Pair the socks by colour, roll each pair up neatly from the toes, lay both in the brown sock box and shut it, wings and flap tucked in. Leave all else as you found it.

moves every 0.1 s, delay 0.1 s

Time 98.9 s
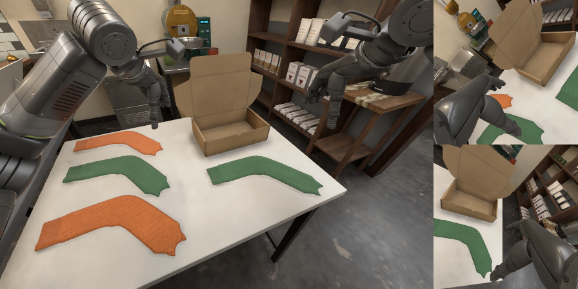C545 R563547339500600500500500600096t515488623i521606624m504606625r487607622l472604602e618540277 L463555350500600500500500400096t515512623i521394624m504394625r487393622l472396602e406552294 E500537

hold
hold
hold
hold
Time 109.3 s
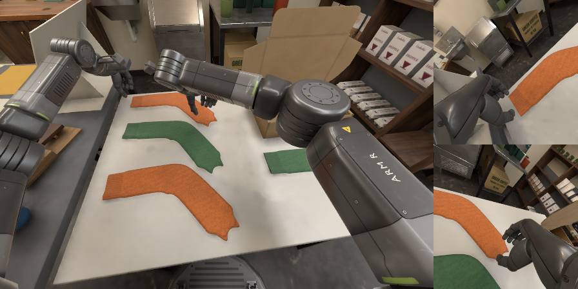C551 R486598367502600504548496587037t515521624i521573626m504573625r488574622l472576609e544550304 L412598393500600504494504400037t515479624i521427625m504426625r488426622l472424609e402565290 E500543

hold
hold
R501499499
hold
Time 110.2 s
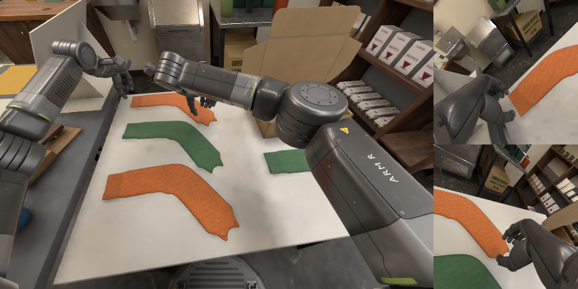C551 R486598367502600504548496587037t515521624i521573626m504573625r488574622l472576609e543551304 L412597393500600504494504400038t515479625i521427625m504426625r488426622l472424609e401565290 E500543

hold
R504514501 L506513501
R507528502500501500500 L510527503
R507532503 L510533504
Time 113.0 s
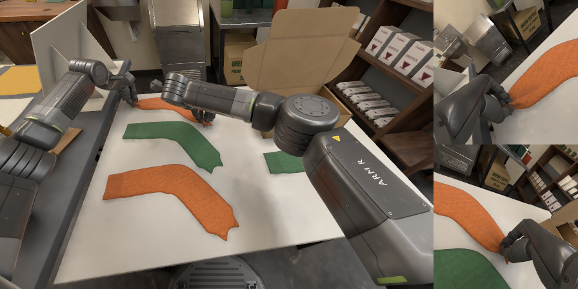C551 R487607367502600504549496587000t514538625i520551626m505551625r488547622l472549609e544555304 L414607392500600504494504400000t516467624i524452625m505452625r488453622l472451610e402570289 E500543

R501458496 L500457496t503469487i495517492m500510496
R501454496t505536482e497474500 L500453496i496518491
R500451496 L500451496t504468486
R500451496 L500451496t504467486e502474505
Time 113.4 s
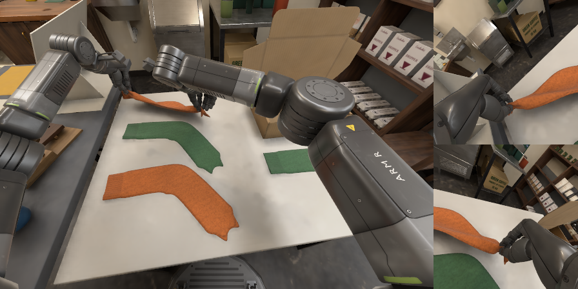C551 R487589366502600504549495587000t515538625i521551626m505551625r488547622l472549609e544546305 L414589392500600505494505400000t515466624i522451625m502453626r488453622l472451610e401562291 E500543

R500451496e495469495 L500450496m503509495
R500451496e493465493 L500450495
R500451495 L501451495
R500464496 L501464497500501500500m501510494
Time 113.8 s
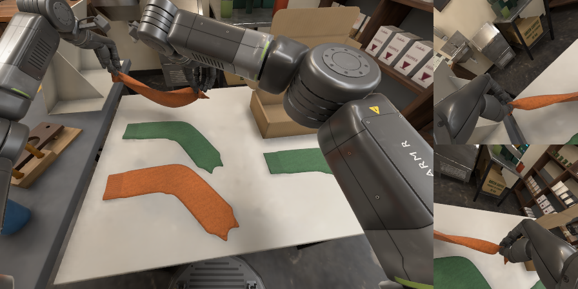C551 R487570365502600504549496587000t515538625i521551626m505551625r488547622l472549609e543533302 L413569390500600504494504400000t515465624i522450625m504452626r488453622l472451610e402552292 E500543

R500483497 L501482498
R501497499
hold
hold
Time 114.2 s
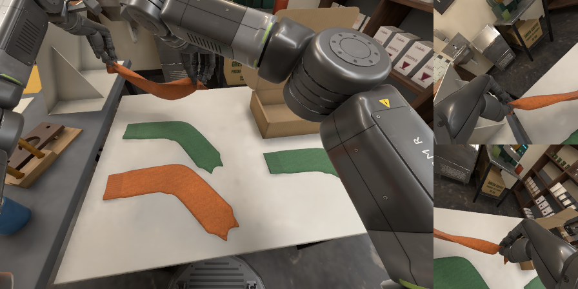C551 R486566364502600504549496587000t515538625i521551626m505551625r488547622l472549609e542531301 L413565390500600504493504400000t516465624i522450625m506452626r488453622l472451610e403549293 E500543

hold
hold
hold
B499500500
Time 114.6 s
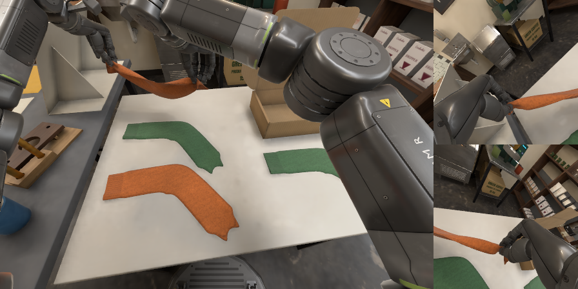C551 R486565364502600504549496587000t515538625i521551626m505551625r488547622l472549609e542531302 L413565390500600504493504400000t516465624i522450625m506452626r488453622l472451610e403549293 E500543

B492502496
B479506491
R501497496 B464510484
B452513480
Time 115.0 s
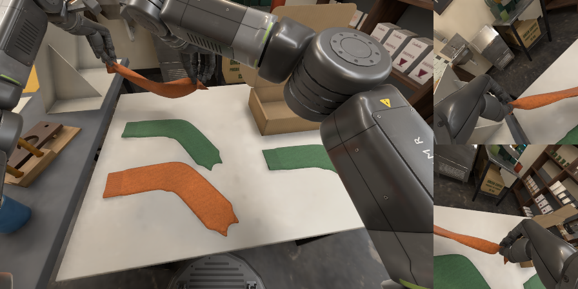C552 R486566363502600503549496587000t515538625i521551626m505551625r488547622l472549609e542530302 L413565389500600504493504400000t516465624i522450625m506452626r488453622l472451610e402549292 E500543

B444515477
B440517475
Ri498479490 B442517475
B446515476
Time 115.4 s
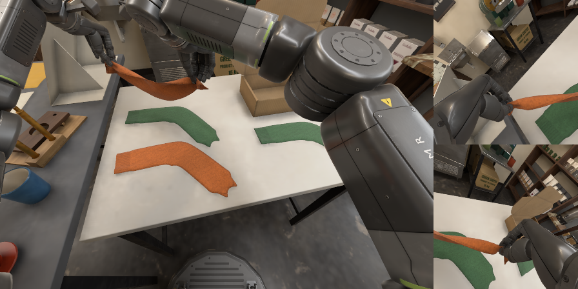C551 R486565364502600504549495587000t515538625i521551626m505551625r488547622l472549609e542531302 L413565390500600505493505400000t516465624i522450625m506452626r488453622l472451610e403549294 E500543

B454513480
B465510485
Rm500490495 B479506491
hold
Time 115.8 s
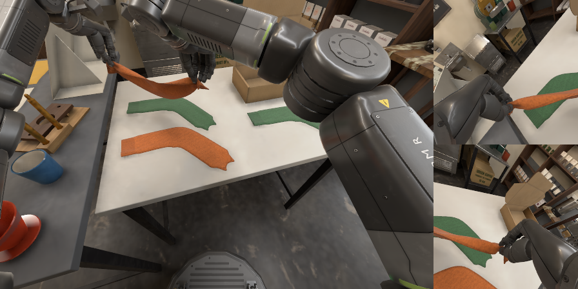C551 R487565365502600504549495587000t515538625i522551626m505551626r488547622l472549609e542531303 L414565391500600505493505400000t516465624i522450625m506452626r488453622l472451610e404549295 E500543

hold
hold
hold
Rt505534483
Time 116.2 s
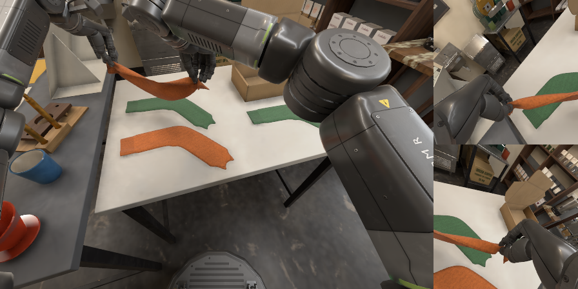C551 R487566364502600503549496587000t514539625i522551626m505551626r488547622l472549609e542531301 L414566390500600504493504400000t516465624i522450625m506452626r488453622l472451610e403549292 E500543

hold
hold
hold
hold
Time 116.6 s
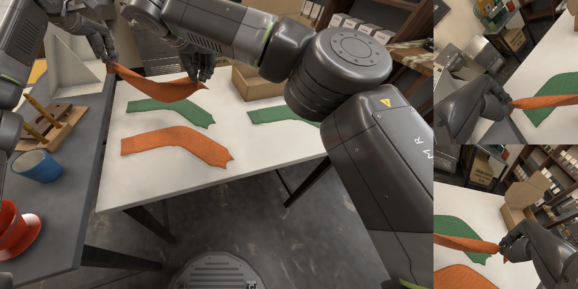C551 R486566364502600504549496587000t514539625i522551626m505551626r488547622l472549609e542531302 L413565390500600504493504400000t516465624i522450625m506452626r488453622l472451610e403549293 E500543

hold
L501498498
hold
hold
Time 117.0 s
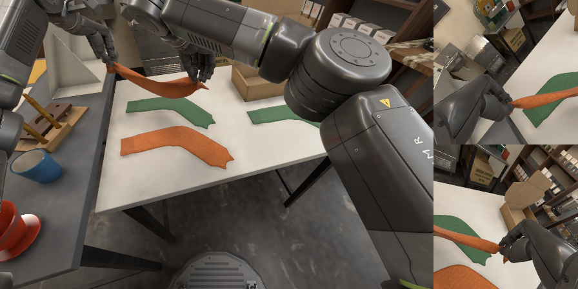C551 R486566364502600504549496587000t514539625i522551626m505551626r488547622l472549609e542531302 L413565390500600504493504400000t516465624i522450625m506452626r488453622l472451610e403549293 E500543

hold
hold
hold
hold
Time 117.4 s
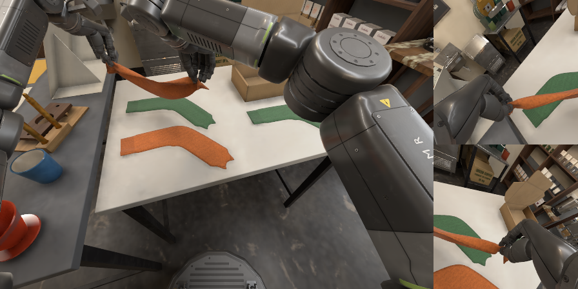C551 R486566364502600504549496587000t514539625i522551626m505551626r488547622l472549609e542531302 L413565390500600504493504400000t516465624i522450625m506452626r488453622l472451610e403549293 E500543

hold
hold
hold
hold
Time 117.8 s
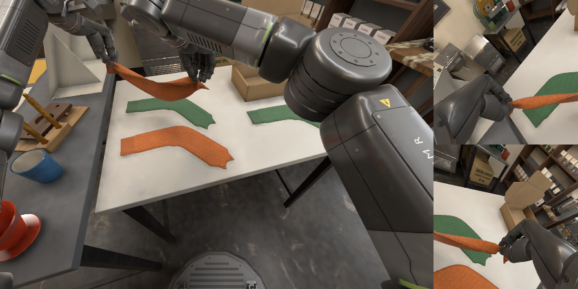C551 R486566364502600504549496587000t514539625i522551626m505551626r488547622l472549609e542531302 L413565390500600504493504400000t516465624i522450625m506452626r488453622l472451610e403549293 E500543

hold
hold
R516502496500496500500e522494502 L512502484500496500500
R531506493500492500500e544495505 L524506468500492500500
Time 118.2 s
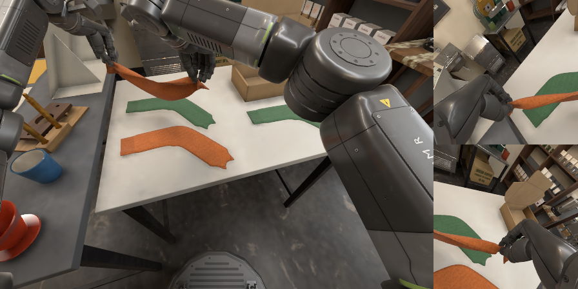C551 R488566364502600504547496588000t514539625i522551626m505551626r488547622l472549609e545530302 L415565388500600504495504400000t516465624i522450625m506452626r488453622l472451610e402550292 E500543

R541509490500491500500e556499504 L531510458500490500500
R539511487500490501500 L531510456500490500500
R532515483500492501500 L526515457500491500500
R519521478500494500500 L517521461499494500500
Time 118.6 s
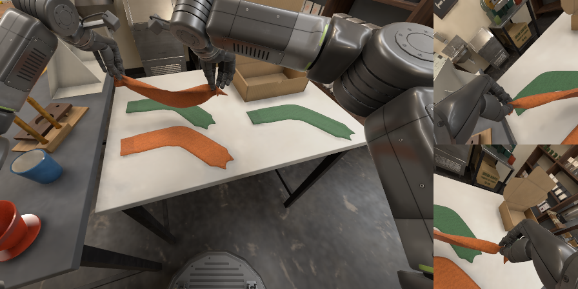C551 R504572358501600505535495594000t514539625i522551626m505551626r488547622l472549609e567531303 L427572370499600505510505401000t516465624i522450625m506452626r488453622l472451610e391559284 E500543

R506523474 L509524466499497499500
R499526471 L503526469
R497526469499500500500 L500527469
R497527469e502512502 L498526470
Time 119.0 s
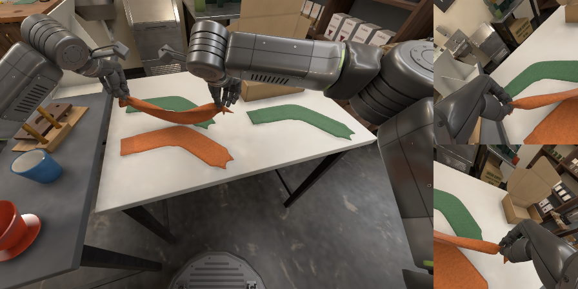C551 R504582348501600505533495594000t514539625i522551626m505551626r488547622l472549609e572537304 L428582359500600505511505401000t516465624i522450625m506452626r488453622l472451610e385565275 E500543

R497526469e499511502 L497526469
R497527468e498511502 L496526468
R496525468 L496525468
R496526467 L496525468
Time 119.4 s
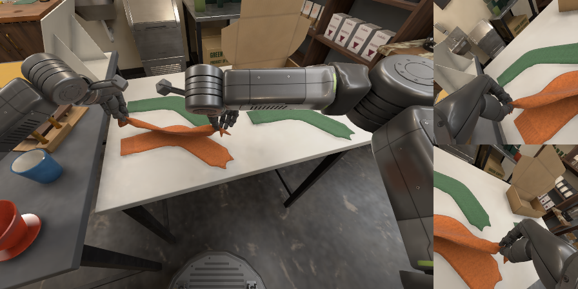C551 R502593336501600504533495594000t514539625i522551626m505551626r488547622l472549609e572541304 L426593346500600505511505401000t516465624i522450625m506452626r488453622l472451610e377568264 E500543

R496525470 L497524470
R497524475 L497523475
R498522483 L498522483
R500521493 L500521493e497500492
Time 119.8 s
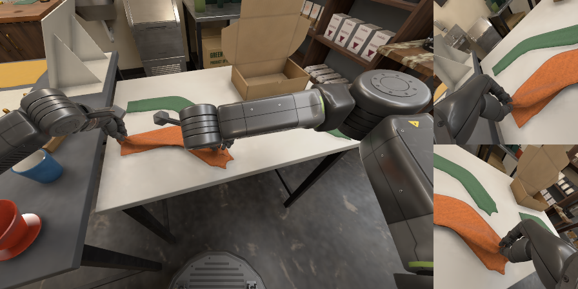C551 R500603326501600504533496594000t514539625i522551626m505551626r488547622l472549609e570547306 L425603337500600505511505401000t516465624i522450625m506452626r488453622l472451610e373569254 E500543

R501516500t505531485i497483492m500492495r500502500l500501501 L501516500t503471488i497517492m499508495r500498500l499499500
R502508502t503514494i499499499m500503498r500507500l498508502 Lt501486495i499503498m499495499r500493500l498492501
Rt502491499i499515501m499518501r499518501l498520501 Lt500507500i500485500m499484500r499478501l498479501
R501497499t502481500i499519500m500520500r500520500l499523500 L501497499t499516501i499479501m500474502r499476500l500477500
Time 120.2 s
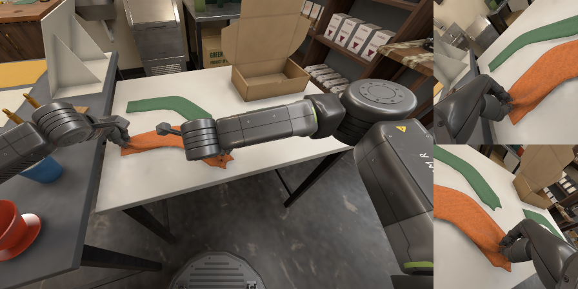C551 R501608326501600504533496594006t515539623i522558626m504562626r487559622l470562611e570550306 L425607337500600504511504401007t515465623i522444625m504442626r487440623l470437611e372569253 E500543

Rt501476501i499519499m500517500l502517499 Lt500519501i499480500m500479500r500482500l501484499
R501497499t500485501r501508499 L501497499t500511501i499487500m500489499r501491499
Rt500495500m500503500r500507500l502504499 L501497500t500503500l501496499
R501497500i500501500r500505500 L501496500
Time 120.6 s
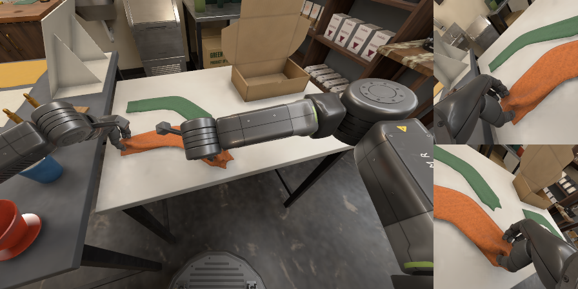C551 R501607326501600504533496594040t515519624i521574625m504574625r488572622l472575609e570550306 L425607337500600504511504401039t515480625i521427626m504426625r488427622l472425609e372569254 E500543

R500491498t500501500e498492500 L499491498
R500478496e498483499 L497478494
R500467494e499470498 L495467492
R500463493e498464496 L495463491
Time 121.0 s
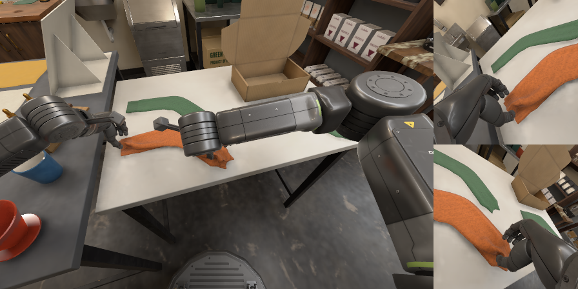C551 R500600325501600504533496594039t515520624i521573625m504574626r488574622l473576609e570543305 L424600335500600504511504401039t515480625i521426626m504426625r488426622l472424609e372566253 E500543

R500470494e496467495 L496470492
R500483497 L499482496
hold
L501500500
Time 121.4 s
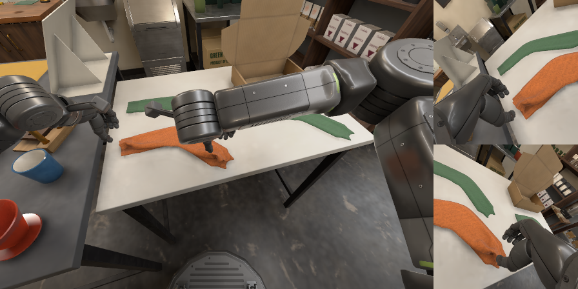C551 R500592324501600504533496594039t515520624i521573625m504574626r488574622l473576609e570535304 L422592334500600504511504401039t515480625i521426626m504426625r488426622l472424609e371563253 E500543

hold
R500498501 L500498501
R494493518500502500500 L496494518500501500500
R486488539500505500500 L492490539500503500500
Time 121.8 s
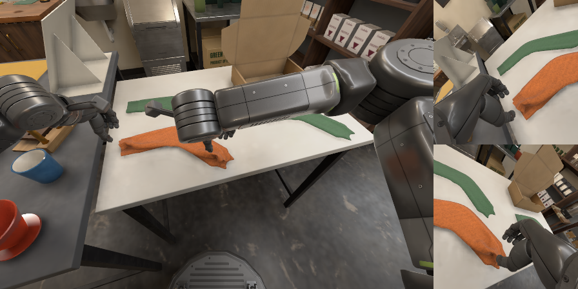C551 R499591327501600504534496594039t515520624i521573625m504574626r488574622l473576609e569535304 L421591336500600504511504401039t515480625i521426626m504426625r488426622l472424609e371564254 E500543

R482486553500506500500 L489488553500505500500
R481487556501506500500e470497501 L488489556500505501500
R483496552501505500500e469502501 L489490554501505501500
R484506547501504500500 L490492552501504500500
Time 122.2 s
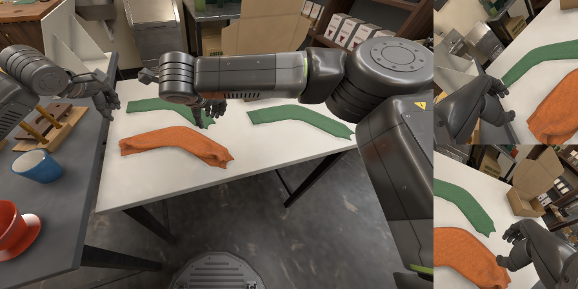C551 R491587348502600503542496591039t515520624i521573625m504574626r488574622l473576609e557534304 L417587358500600503504503400039t515480625i521426626m504426625r488426622l472424609e379566268 E500543

R486522543e470530503 L490502549501503500500
R487532539e471544503 L490512548501502501500
R492528525e481536501 L490525545
L491530541
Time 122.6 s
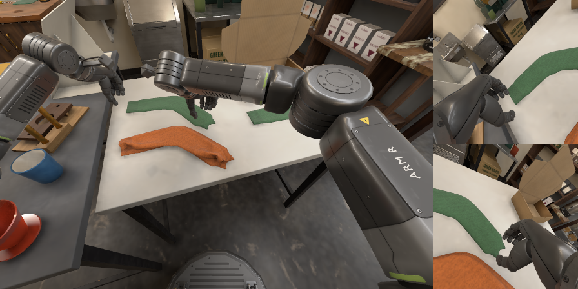C551 R486598363502600503544497590039t515520624i521573625m504574626r488574622l473576609e547547305 L412592378500600503501503400039t515480625i521426626m504426625r488426622l472424609e389567280 E500543

L494522526
hold
L500500500
R501499499 L501499498501500500500
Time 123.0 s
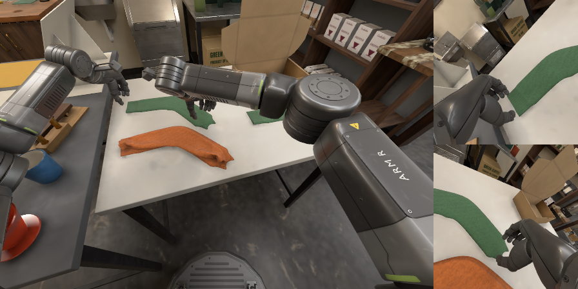C551 R486598364502600504543496590039t515520624i521573625m504574626r488574622l473576609e547548305 L410598385500600504501504400039t515480625i521426626m504426625r488426622l472424609e394568284 E500543

hold
hold
R502515501 L504514503
R504528503 L507527505500501500500
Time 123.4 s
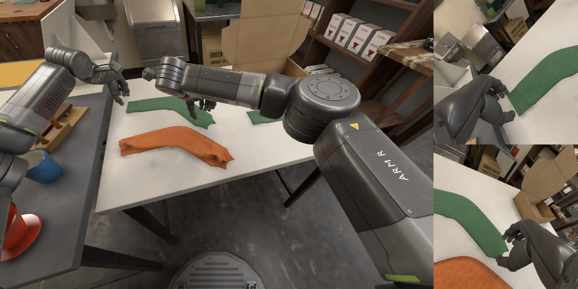C551 R486600364502600504543495590039t515520624i521573625m504574626r488574622l473576609e547549305 L411600385500600505501505400039t515480625i521426626m504426625r488426622l472424609e394569284 E500543

R504532504 L507532505
R503523504t500503500i500497500m500497500r500497500l500497500e498522499 L503524503t500495500i500504500m500503500r500503500l500503500
R501513500t500505500i500495500m500494500r500494500l500495500 L501516499t500493500i500506500m500505500r500505500l500506500
R499503497t500505500i500494500l500495500 L499508495i500506500m500505500
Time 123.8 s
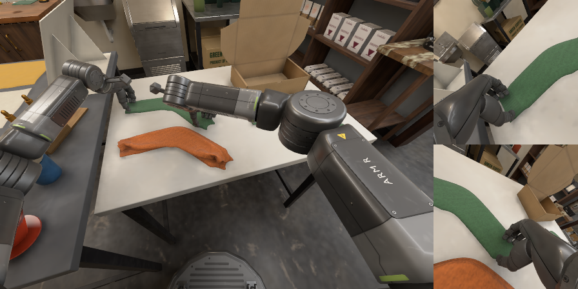C551 R486610365502600504543496590035t515521624i521571626m504571626r488571622l472574609e545557304 L412609387500600505500505400032t515476625i521429626m504429625r488429622l472427609e395573284 E500543

R499496497t500499500i500494500m500494500r500494500l500495500 L499495497500500500500t500495500i500506500m500505500r500505500l501505500 B500500500
Rt500498500i500494500m500494500r500494500l500495500 L498495498t500495500i500506500m500505500r500505500l501505500
Ri500494500m500494500r500494500l500495500 L499497499t500495500i500506500m500505500r500505500l500505500
Ri500494500m500494500r500494500l500495500 Lt500495500i500507500m500505500r500505500l500505500
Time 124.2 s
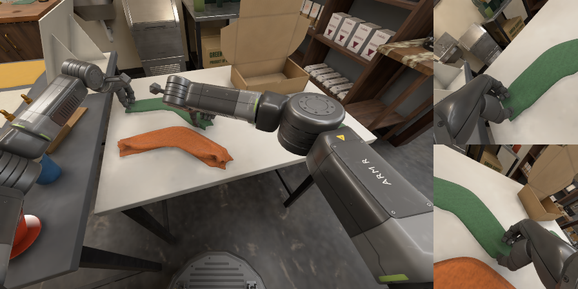C551 R487610365502600504543496590027t515521624i521563626m504563626r488563622l472567609e546556305 L412608387500600505500505400018t515469625i521438626m504436625r488436622l472434609e396572284 E500543

Ri500494500m500494500r500494500l500495500 Lt500495500i500507500m500505500r500505500l500505500
R501498499i500494500m500494500r500494500l500495500 L501498499500500500500t500495500i500507500m500505500r500505500l500505500
Ri500494500m500494500r500494500l500495500 Lt500495500i500507500m500505500r500505500l500505500e499492501
Ri500494500m500494500r500494500l500495500 L500499498t500495500i500507500m500505500r500505500l500505500
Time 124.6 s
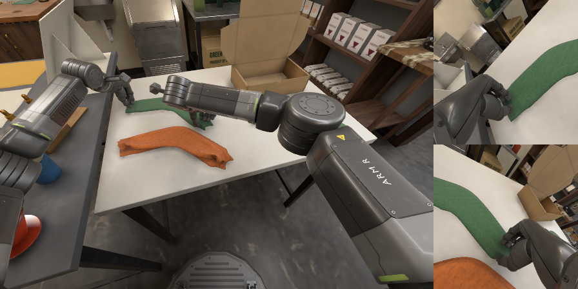C551 R487610365502600504543496590021t515521624i521556626m504557626r488556622l472561609e546556305 L412608388500600505499505400006t515464625i521445626m504441626r488441622l472440609e395571284 E500543

Ri500493499m500494499r500494500l500495500 L499499498t500495500m500506500r500505500l500505500e497491500
Ri500493499m500494499r500494499l500495500 Lt500495500m500506500r500505500l500505500
Ri500494499m500494500r500494499l500495500 Lm500503499r500505500l500504500
Rt500504500i500497499m500497500l500495500 Lt500493498i500502499
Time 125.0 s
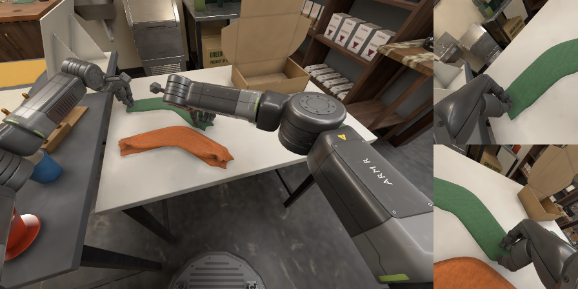C551 R487609366502600504543496590012t515521624i521548625m504549626r487548621l472554609e547556305 L412608387500600505500505400000t515460625i521450626m504448625r488448622l472446609e395569284 E500543

Rt500509499m500500499r500498500l501494500 Lt500494498
Rt501521496i499493498m500497498 Lt500494498
Rt503530490i498487494m501494496 Lt501494498
Rt503530488i498485493m501492496l500499500
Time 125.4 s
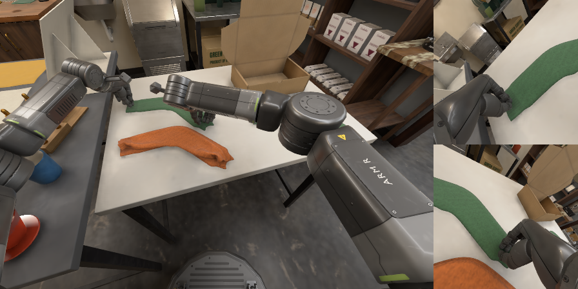C551 R487609366502600504543496590000t515536622i521545624m504546623r487547621l473549609e547556305 L412608388500600505500505400000t514460625i521451625m504447625r488449622l472447609e395569284 E500543

Rt500498502i500502501m500501502
Rt500499503i499504501m499506503r500504500l499502500 Lt501495498
R500496499t500494503i500515502m499516502r500513500l500514500 L500498498t501499499i500497501m499497501r499497500l500497500
R499492499t500490501i501518502m500518501r500518501l500519500 L500497497t500509500i501488502m499489501r500492500l499492501
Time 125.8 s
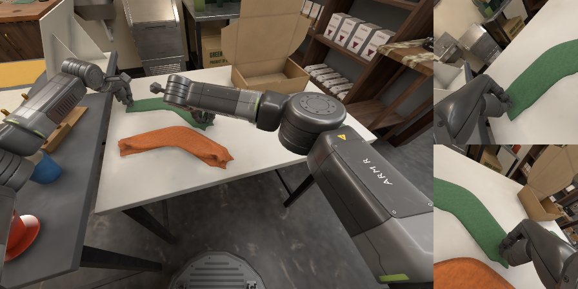C551 R487609366502600504543496590000t515535624i521550625m504551625r487551621l472552609e547556305 L412608387500600505500505400000t514460625i521451625m504447625r488449622l472446609e395569284 E500543

R500492499t500485500i500523500m500519501r500520501l500522500 L500497497t500519500i501479501m500486500r500481500l499484501
R501495499m500512500r500512500 Lt500519500i501479501m500483500l500482500
R501498499i499510499m500510500r500509499l500509500 L501499498i500485499r500490500
Li500492498r500493500l501492499
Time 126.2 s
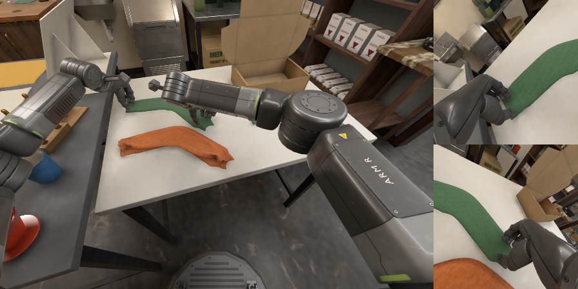C551 R487607366502600504543496590035t515521624i521572625m504570625r487570622l472574609e547555305 L412607387500600505500505400035t514479625i522429627m504429625r488431622l472427610e394569284 E500543

Rr500504500 Lt501501500i499497499
L501498499
hold
L501498499
R501501499 L501500499
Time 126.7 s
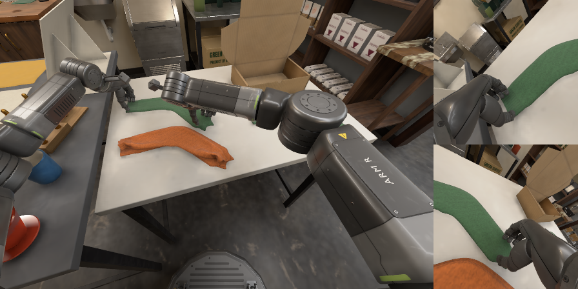C551 R487607366502600504543496590038t515520624i521573625m504573626r487574622l472576609e546555305 L412607387500600505500505400038t515480625i521426626m504427625r487426622l472424609e394569284 E500543

R501504499 L501503499
R501507499 L501506499
R501507499t500502500m500498499r500499500l500499500 L501506499t500498500i500503500m500502500r500502500l500501500
R501505498t500505500i500496500m500494499r500495500l500496500 L501504498t500494500i500507500m500505500r500505500l500505500
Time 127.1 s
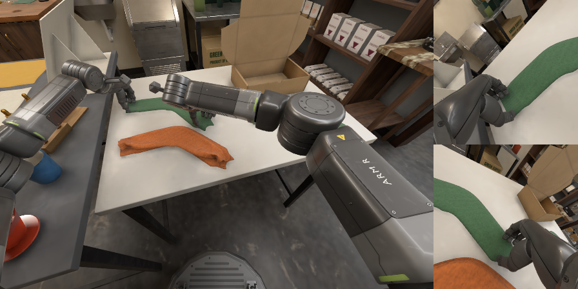C551 R487610366502600504543496590038t515521624i521573625m504573625r487574622l472576609e546557305 L412609387500600505500505400038t515479625i521427626m504427625r488427622l472424609e394570284 E500543

Rt500505500 Lm500505500r500505500
R501501498t501505500i500496500r500495500l501496500 L500500498t500495500i500507500m500505500r500505500l500505500
R501501498t500504500i500496500m500496500r500495500l501495500 L500500498t500495500i500507500m500505500r500505500l500505500
Rt500504500i500496500m500496500r500495500l500495500 Lt500495500i500507500m500505500r500505500l500505500
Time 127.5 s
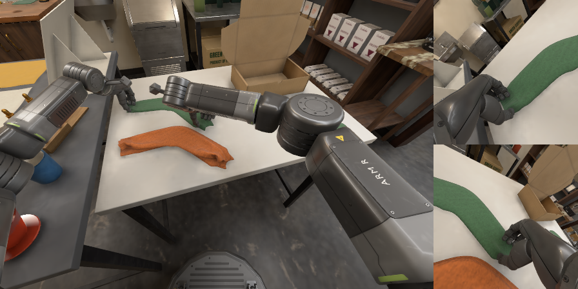C551 R486610365502600504543496590028t515525624i521569625m504567625r487568622l473571610e546557305 L412610387500600505500505400024t515474625i521435626m504434626r488433622l472430609e394570284 E500543

R501501498t500504500i500496500r500495500l500495500 L500500498t500495500i500508499m500506500r500506500l501505500
R501501498t500504500i500496500m500496500r500495500l500495500 L500500498t500495500i500508499m500506500r500506500l501505500
R501501497t500505500i500495500m500496500r500495500l500494500 L500499497t500495500i500507500m500506500r500506500l500505500
Ri500495500m500496500r500495500l500494500 Lt500495500i500505500m500506500r500506500l500505500
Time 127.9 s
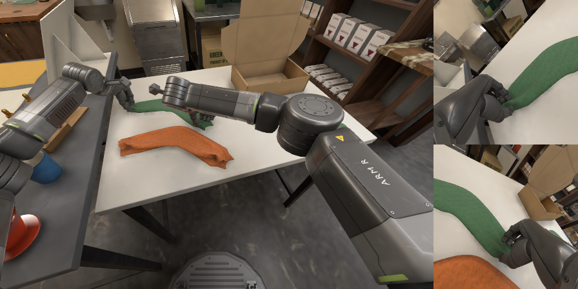C551 R486610365502600504543496590019t515529624i521564625m504562625r487561622l472564610e546557305 L412610386500600505500505400010t515468625i521444626m504441626r487440622l473437609e394570283 E500543

R501501498t500505500i500495500m500496500r500495500l500494500 L501499497t500495500i500506500m500506500r500506500l500505500
R501501498t500505500i500495500m500496501r500495500l500494500 Lt500495500i500507499m500506500r500506500l500505500
R501500497t500505500i500495500m500496501r500495500l500494500 L500499497t500494500m500506500r500506500l500505500
Rt500505500i500495500m500495500r500495500l500494500 Lt500493499i500506498m500506499r500506500l500505500
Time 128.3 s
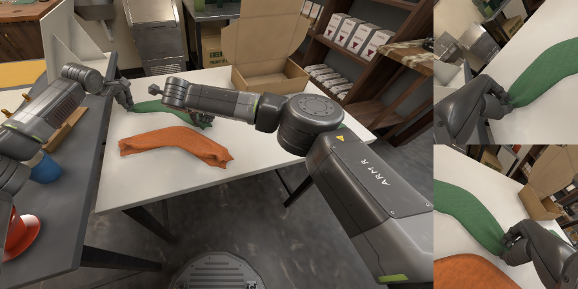C551 R486610364502600504543496590009t515534625i521558626m504557626r487555622l472556610e546557305 L412610385500600505499505400002t515465625i521449626m504447626r487448622l472443609e393570283 E500543

R501500497t500505500i500494500m500494500r500495500l500494500 L500500497t500495499i500503499r500506500l500506500
Rt500505500i500494500m500494500r500494500l500494500 Lt501481494i499510496m501506497l500507500
Rt500506500i500494499m500495500r500495500 Lt503470487i498517492m501508495
Rt500506500i500493499m500494500 Lt504463482i497521490m501510494
